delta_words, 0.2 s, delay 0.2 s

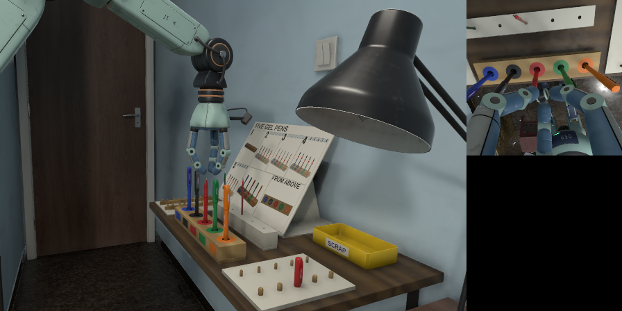R -51 137 806, 0 100 0, -16 0 -99, 16, tips 0 -16 147, 14 8 147, -14 8 147. Base. Camera 309, 0 13 99, 100 -2 0

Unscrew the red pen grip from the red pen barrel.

R left 9 down 1 away 14 cw 2 close 1t500500499i499500500m500500500
